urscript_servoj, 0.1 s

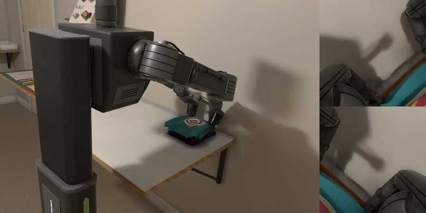R joints 70 15 -99 50 64 -35 48, 668 -71 841, -6 14 -99, 99 11 -5, 0, tips 13 32 105, 19 44 106, 3 44 107, -11 39 103, -24 40 92. L joints 76 9 -114 47 74 -30 53, 668 45 840, -7 -14 -99, -99 11 5, 0, tips 12 -35 104, 18 -44 106, 3 -43 106, -11 -39 102, -24 -40 91. Torso joints 782. Base. Camera -468 -682 1385, 71 61 -35, 67 -74 7
servoj([1.2297, 0.2587, -1.7357, 0.8772, 1.1152, -0.6130, 0.8440]) # right
rq_move(255) # right
set_thumb([0.013, 0.032, 0.105]) # right
set_index([0.019, 0.044, 0.106]) # right
set_middle([0.003, 0.044, 0.107]) # right
set_ring([-0.011, 0.039, 0.103]) # right
set_little([-0.024, 0.040, 0.092]) # right
servoj([1.3250, 0.1560, -1.9982, 0.8176, 1.2957, -0.5281, 0.9260]) # left
rq_move(255) # left
set_thumb([0.012, -0.035, 0.104]) # left
set_index([0.018, -0.044, 0.106]) # left
set_middle([0.003, -0.043, 0.106]) # left
set_ring([-0.011, -0.039, 0.102]) # left
set_little([-0.024, -0.040, 0.091]) # left
set_torso([0.782])
set_base([0.000, 0.000, 0.0000])

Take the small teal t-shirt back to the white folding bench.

servoj([1.2366, 0.2647, -1.7378, 0.8918, 1.1128, -0.6277, 0.8494]) # right
set_thumb([0.019, 0.073, 0.078]) # right
set_index([0.015, 0.019, 0.093]) # right
set_middle([0.004, 0.028, 0.098]) # right
set_ring([-0.010, 0.039, 0.102]) # right
set_little([-0.023, 0.040, 0.092]) # right
servoj([1.3356, 0.1662, -2.0001, 0.8420, 1.2876, -0.5361, 0.9413]) # left
set_thumb([0.019, -0.074, 0.078]) # left
set_index([0.015, -0.018, 0.092]) # left
set_middle([0.004, -0.029, 0.098]) # left
set_ring([-0.011, -0.038, 0.102]) # left
set_little([-0.023, -0.040, 0.091]) # left
set_base([0.000, 0.000, -0.0004])
